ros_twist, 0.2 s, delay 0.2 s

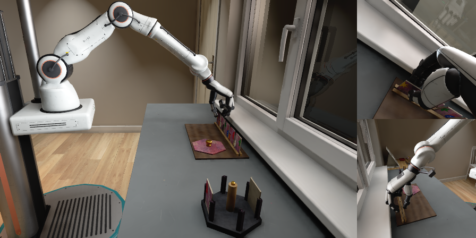R 835 -47 801, 0 0 -100, 98 -22 0, 17, tips 22 49 176, 33 87 177, 9 87 177, -14 58 93, -30 56 84. Base. Camera 287 -1056 1145, 28 91 -32, 96 -29 2

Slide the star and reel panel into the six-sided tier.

twist: {linear: {x: 0.000, y: 0.000, z: 0.000}, angular: {x: 0.00, y: 0.00, z: 0.00}}
gripper: {position: 0.010}
thumb: {thumb_x: 0.000, thumb_y: 0.011, thumb_z: 0.002}
index: {index_x: -0.001, index_y: -0.021, index_z: 0.003}
middle: {middle_x: 0.000, middle_y: -0.015, middle_z: 0.002}
ring: {ring_x: 0.000, ring_y: 0.000, ring_z: 0.000}
little: {little_x: 0.000, little_y: 0.000, little_z: 0.000}
cmd_vel: {linear: {x: 0.000, y: 0.000}, angular: {z: 0.00}}
